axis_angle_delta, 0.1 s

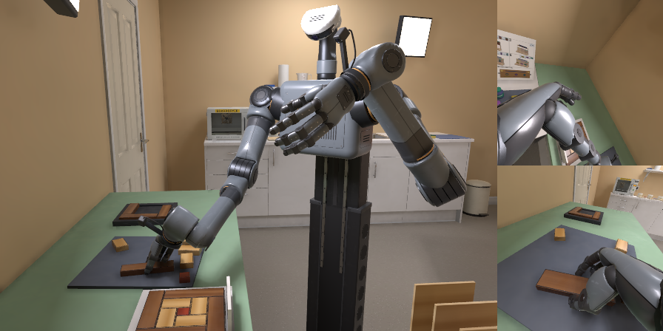R 588 -272 27, 34 -33 -88, -74 -67 -4, 22, tips 17 20 123, 26 73 125, 6 43 75, -13 40 66. L 585 180 469, 25 -87 -43, -84 -42 35, 96, tips 17 13 122, 29 -106 123, 6 -107 125, -18 -107 121. Base. Camera 1163 553 524, -77 -61 -20, -62 78 0

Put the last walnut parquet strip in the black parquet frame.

right position: 0.0 0.0 0.0; gripper: 0.5; thumb: 0.1 1.1 -0.2; index: -0.1 -1.1 -0.3; middle: 0.0 0.0 -0.3; ring: 0.0 0.0 -0.3
left position: 0.0 0.0 0.0
base: 0.0 0.0 0.0
